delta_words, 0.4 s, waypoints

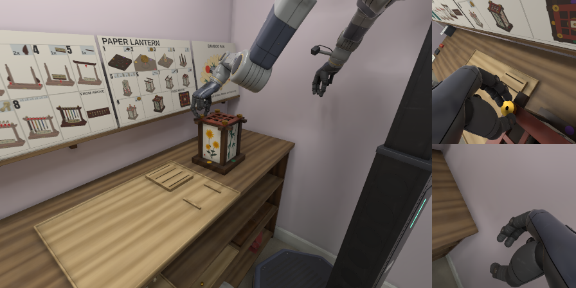R 457 170 947, 0 100 0, 3 0 100, 34, tips 15 23 125, 24 71 126, 6 71 125, -10 40 67, -21 39 60. L -54 263 883, 0 100 -1, 91 0 42, 17, tips 16 -31 124, 24 -64 125, 7 -63 125, -10 -41 64, -21 -40 57. Base. Camera 498, 1 41 91, 100 -3 0

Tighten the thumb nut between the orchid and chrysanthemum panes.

R right 0 open 1t500500500i500500500m500500500r500501499l500500500 L down 1 cw 29 close 16t502482495i499509497m500508497r500500496l501499498 B500500500
